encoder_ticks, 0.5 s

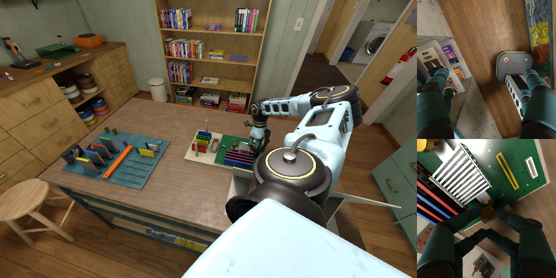R joints 73 103 -107 77 -80 71 -101, 202 -650 75, -21 7 -98, -30 -95 0, 19, tips 19 -16 130, 19 19 131, -19 6 127, -19 -6 127. L joints 99 104 -96 139 -90 93 -55, 300 356 231, 0 0 -100, 0 -100 0, 112, tips 19 66 131, 19 -66 131, -19 -66 131, -19 66 131. Torso joints 755. Base. Head -55 44. Camera 99 -69 659, 41 -59 -70, -82 -57 0
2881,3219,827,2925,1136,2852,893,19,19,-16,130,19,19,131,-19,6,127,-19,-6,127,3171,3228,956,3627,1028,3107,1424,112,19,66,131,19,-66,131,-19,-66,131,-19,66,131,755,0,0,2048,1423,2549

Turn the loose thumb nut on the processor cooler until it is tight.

2901,3243,790,2886,1326,2798,1567,4,18,-4,125,19,-2,122,-19,-1,124,-19,1,123,3170,3229,955,3626,1027,3105,1423,112,19,66,131,19,-66,131,-19,-66,131,-19,66,131,755,0,0,2048,1424,2549
